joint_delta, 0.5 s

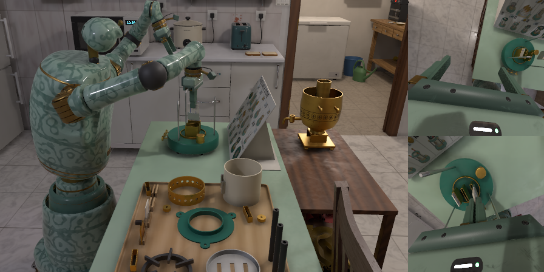R joints 129 11 -96 83 -104 112 -130, 528 -10 204, 0 0 -100, -28 -96 0, 2. L joints 162 74 -94 121 162 -136 100, 415 342 346, 42 0 -91, -1 -100 0, 110. Torso joints 179. Base. Camera 593 -1443 705, -1 91 -41, 100 2 1

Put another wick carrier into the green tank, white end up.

R482425497452501474450498 L500501500500500500500500 B500500500
